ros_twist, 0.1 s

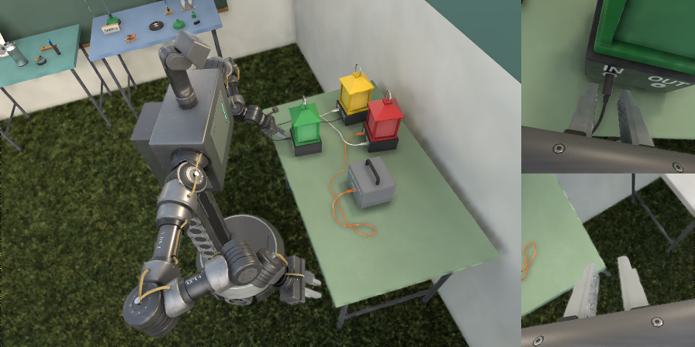R 455 -522 407, 62 2 -79, 0 -100 -2, 23. L 306 368 76, 62 11 -78, 19 -98 2, 24. Base. Camera 448 -825 1374, -15 58 -80, 99 8 -13

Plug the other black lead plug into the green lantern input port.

right_twist: {linear: {x: 0.000, y: 0.000, z: 0.000}, angular: {x: 0.00, y: 0.00, z: 0.00}}
right_gripper: {position: 0.023}
left_twist: {linear: {x: 0.002, y: 0.138, z: 0.170}, angular: {x: -0.22, y: -0.49, z: -0.26}}
left_gripper: {position: 0.064}
cmd_vel: {linear: {x: 0.000, y: 0.000}, angular: {z: 0.00}}
